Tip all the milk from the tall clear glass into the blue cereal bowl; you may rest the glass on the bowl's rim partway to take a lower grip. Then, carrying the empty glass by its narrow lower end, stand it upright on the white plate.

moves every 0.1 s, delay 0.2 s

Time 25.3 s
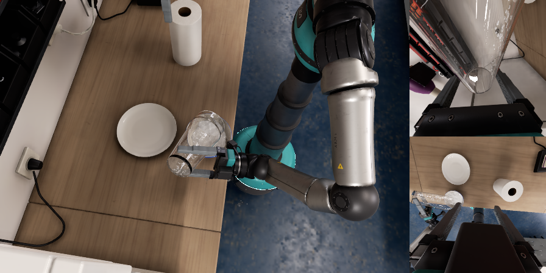C567 R478644396500600500515500599080e513601451 L480692316402480501481590462075e574657282

L500499500500500500500
L500500500
hold
hold
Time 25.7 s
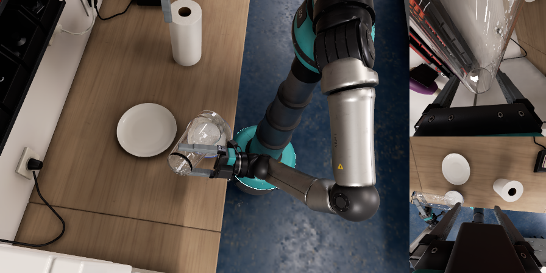C567 R478644396500600500515500599080e513601451 L480692316402479502480590461075e574657282

L499503497503500499500
L497507494506500497500
L495514490510500494500
L493520486514499493500
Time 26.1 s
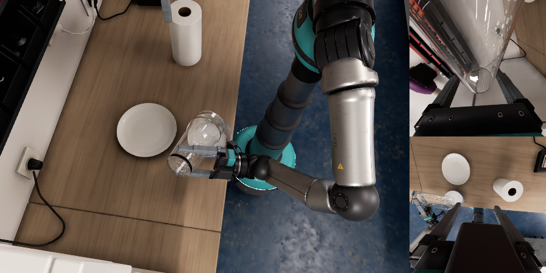C567 R478644396500600500515500599080e513601451 L479694315402481501482592464075e574657282

L492525485516499492500
L493527486517500491500
L494528487517500491500
L495528489517500491500
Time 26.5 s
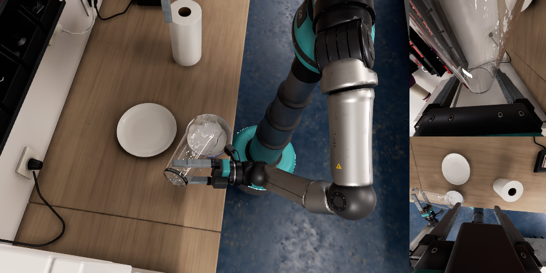C567 R478644396500600500515500599080e513601451 L476704309400492498492599486075e573659283

L497526492517499491500
L498524495517499490500
L499521498517500491500
L499518501517501491500
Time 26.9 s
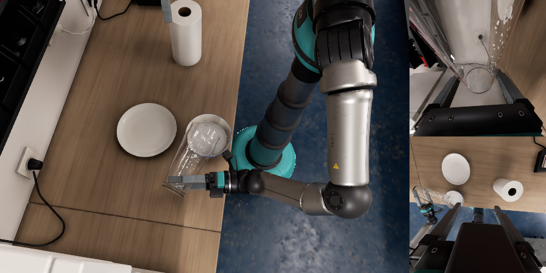C567 R478644396500600500515500599080e513601451 L474716305400506498506599511075e572661284

L498513505517502491500
L497507509517502491500
L495502513517503491500
L494499516516504491500
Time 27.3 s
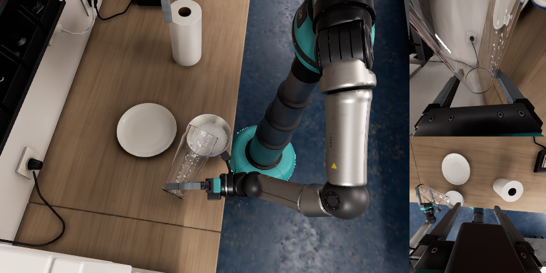C567 R478644396500600500515500599080e513601451 L473722307402519504519592536075e570659283

L491497520515505491500
L489498524515506490500
L488498527515506490500
L488498530515506490500
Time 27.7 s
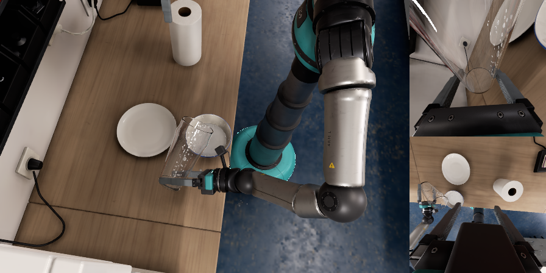C567 R478644396500600500515500599080e513601451 L469722315406530517534577553075e566655281

L487499531515506490500
L487500532514506489500
L486501532514506488500
L486501532514506489500
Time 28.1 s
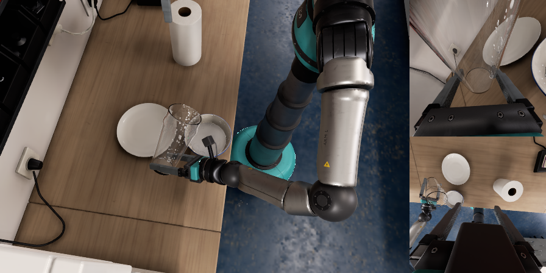C567 R478644396500600500515500599080e513601451 L463722329414539533550558564075e562657282

L486501532514506489500
L487502531513506488500
L487502530513506488500
L487504529513506487500
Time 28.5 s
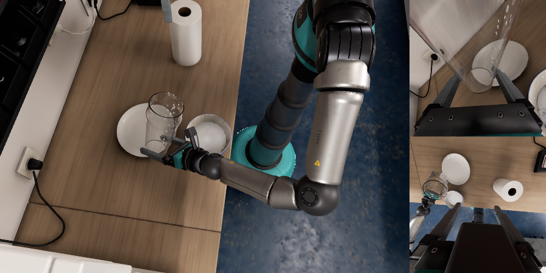C567 R478644396500600500515500599080e513601451 L457723342425544549565534568075e555664287

L488505527512507487500
L489506526511507488500
L490510527508508490500
L491513526505509493500
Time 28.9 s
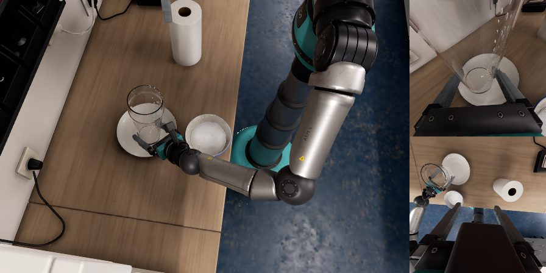C567 R478644396500600500515500599080e513601451 L451725355440547565576508565075e546672295

L494512518503508497500
L498509509501505499500
L500504503500502500500
hold
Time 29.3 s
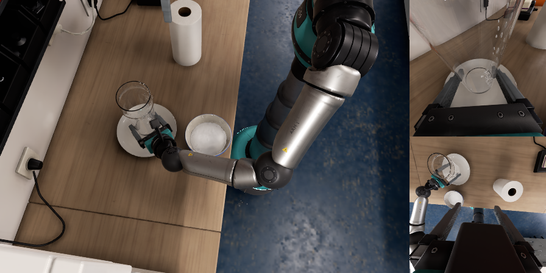C567 R478644396500600500515500599080e513601451 L448730363451547574583499556075e539677304

hold
hold
hold
hold
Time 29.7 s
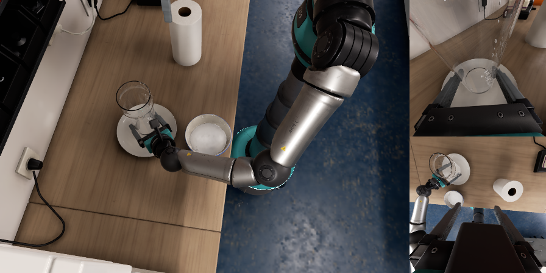C567 R478644396500600500515500599080e513601451 L448731363451547574583500555075e538677304

L500500499
L500503498
L500506498
L499509499
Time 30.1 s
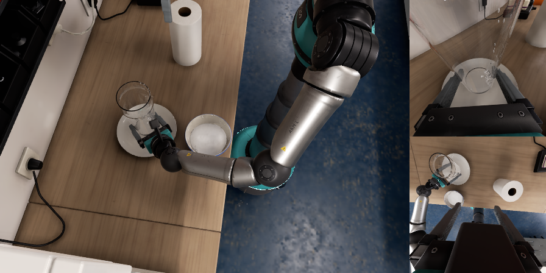C567 R478644396500600500515500599080e513601451 L448731362451547574583500555075e538678305

L499510499
L500509499
L501509500
L501508500
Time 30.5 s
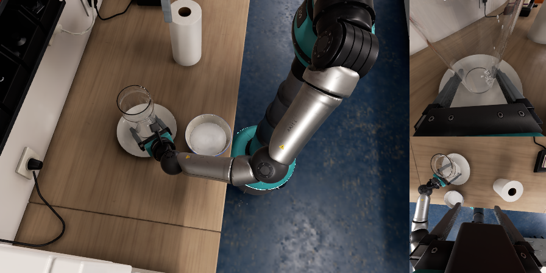C567 R478644396500600500515500599080e513601451 L447736362451547574583500555075e538680308

L500507500
L500504500
L500502499
L501502499
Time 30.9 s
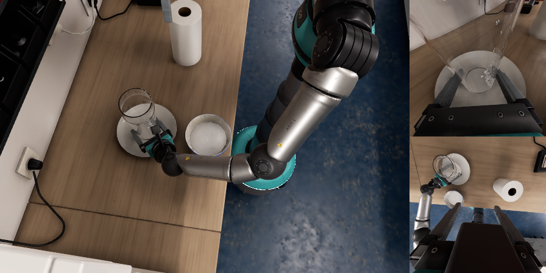C567 R478644396500600500515500599080e513601451 L447739362451547574583500555075e537681310

hold
hold
L501503499500501499510
hold
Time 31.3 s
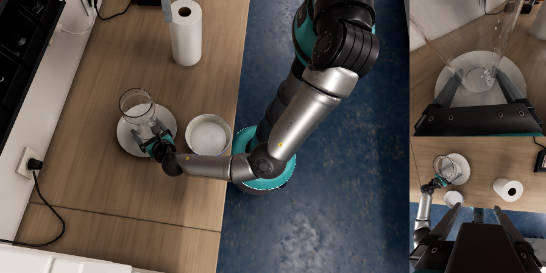C567 R478644396500600500515500599080e513601451 L447739362451546574583501555075e537681310

L500501500500500500500
hold
hold
L502497497
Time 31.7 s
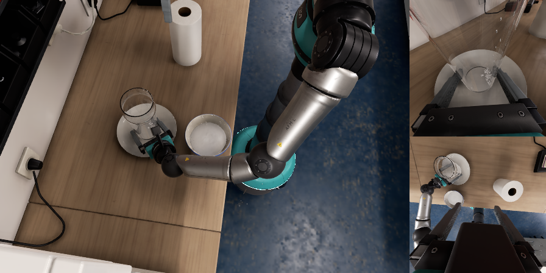C567 R478644396500600500515500599080e513601451 L447739362451547574584500555080e537681310

L505495492
L508491486
L510487482
L513483479
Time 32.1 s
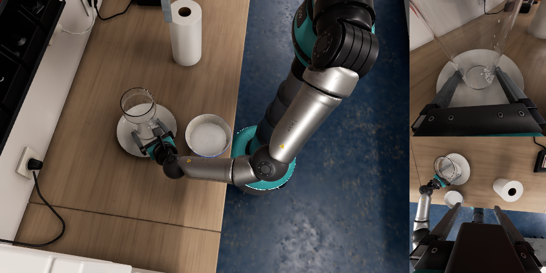C567 R478644396500600500515500599080e513601451 L449737359451547574584500555080e540680307

L514480477
L515476475500500500500
L516473474
L515471474
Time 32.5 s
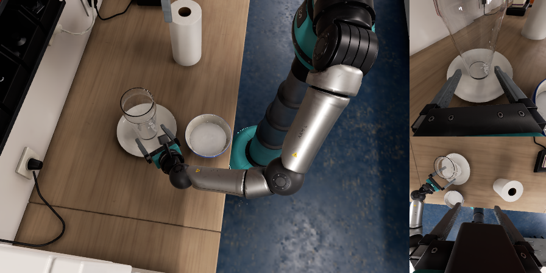C567 R478644396500600500515500599080e513601451 L456729349451547574583500555080e547673296

L514472477
L510478484
L506485491
L503493496
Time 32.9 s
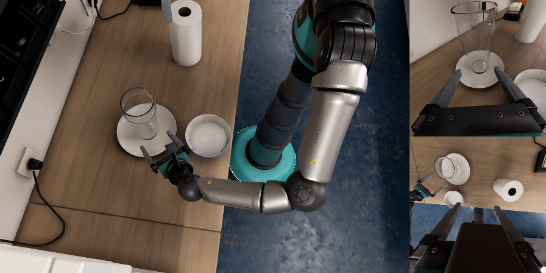C567 R478644396500600500515500599080e513601451 L462717339451547574584500555080e554663287

L500498498
hold
hold
hold
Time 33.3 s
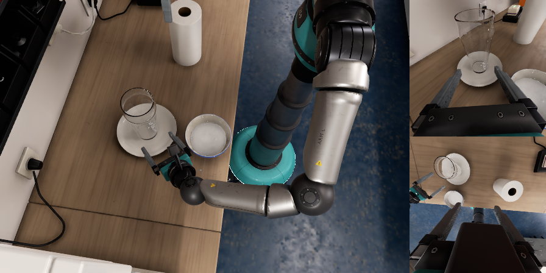C567 R478644396500600500515500599080e513601451 L463715338452547574584500555080e554661285

hold
hold
hold
hold
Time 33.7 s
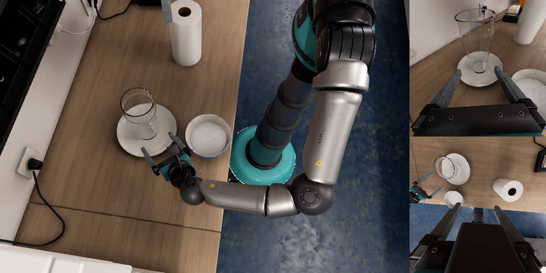C567 R478644396500600500515500599080e513601451 L463715338452547574584500555080e554662286

hold
hold
hold
hold
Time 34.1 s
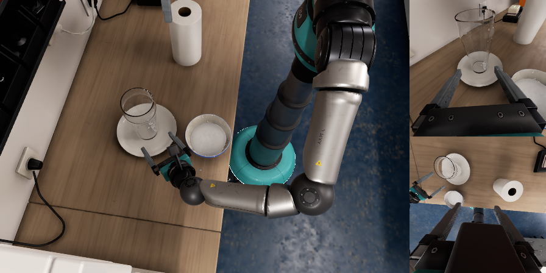C567 R478644396500600500515500599080e513601451 L463715338452547574584500555080e554662286

hold
hold
hold
hold
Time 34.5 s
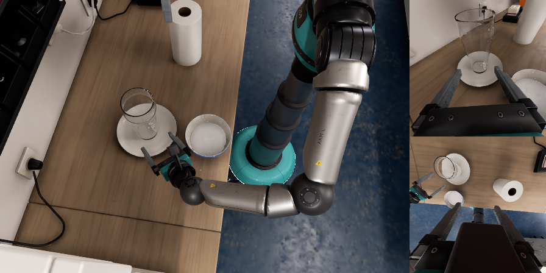C567 R478644396500600500515500599080e513601451 L463715338452547574584500555080e554662286

hold
hold
hold
hold
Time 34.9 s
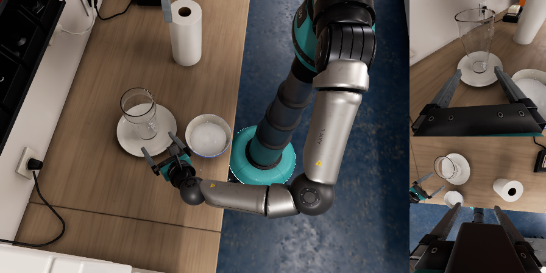C567 R478644396500600500515500599080e513601451 L463715338452547574584500555080e554662286

hold
hold
hold
hold
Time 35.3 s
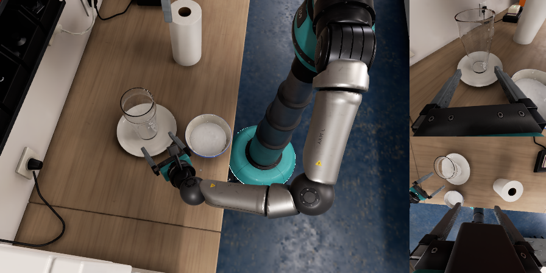C567 R478644396500600500515500599080e513601451 L463715338452547574584500555080e554662286

done
